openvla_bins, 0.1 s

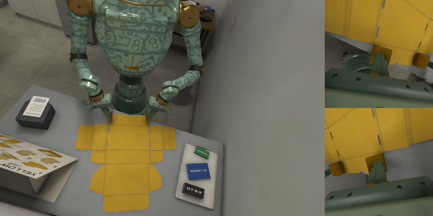R -285 37 950, 20 72 67, -98 16 13, 0. L -68 48 993, -51 68 53, -84 -25 -48, 0. Base. Camera 901, 19 -55 -82

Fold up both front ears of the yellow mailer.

131 130 131 128 128 128 0 123 130 130 128 128 128 0 128 128 128
